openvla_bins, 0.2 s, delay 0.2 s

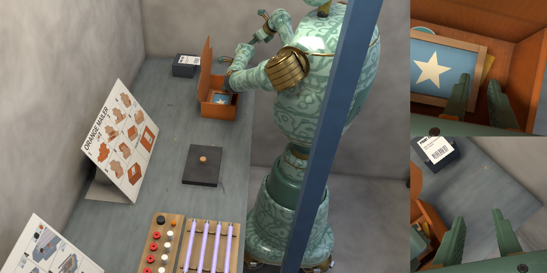R 224 -450 1917, -52 31 80, 60 -53 60, 34. L 94 -243 1922, -40 63 66, 18 -66 73, 24. Base. Camera 1968, 1 -74 -67

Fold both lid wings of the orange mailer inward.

128 128 128 128 128 128 79 127 130 93 124 144 125 94 128 128 128
